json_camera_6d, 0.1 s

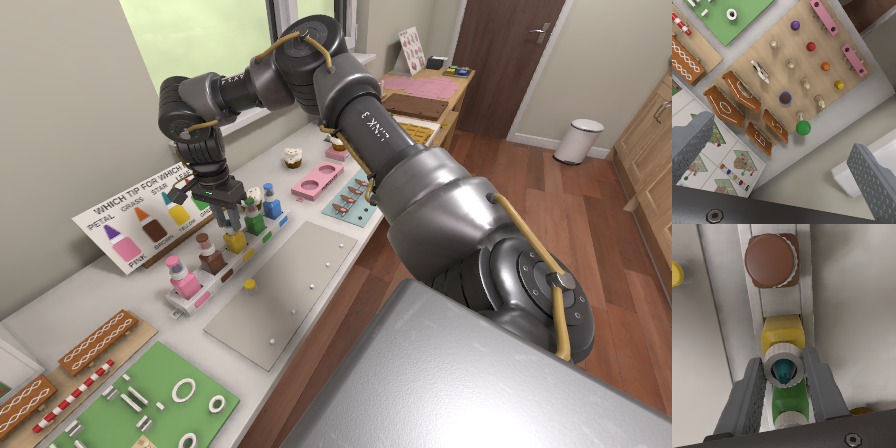R -259 -1 668, 0 75 67, -94 -24 26, 31. L -490 239 64, 0 75 66, 15 65 -74, 110. Base. Camera 553, 0 -75 -67
{"right": {"position": [-0.259, -0.001, 0.668], "rotation": [-0.353, 0.622, -0.699, -0.936, -0.236, 0.262], "gripper": 0.031}, "left": {"position": [-0.490, 0.239, 0.064], "rotation": [0.988, -0.103, 0.113, 0.153, 0.655, -0.740], "gripper": 0.110}, "base": [0.000, 0.000, 0.000]}

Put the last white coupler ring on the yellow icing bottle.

{"right": {"position": [-0.259, 0.000, 0.669], "rotation": [-0.758, 0.434, -0.487, -0.653, -0.505, 0.565], "gripper": 0.026}, "left": {"position": [-0.490, 0.239, 0.064], "rotation": [0.988, -0.103, 0.113, 0.153, 0.655, -0.740], "gripper": 0.110}, "base": [0.000, 0.000, 0.000]}
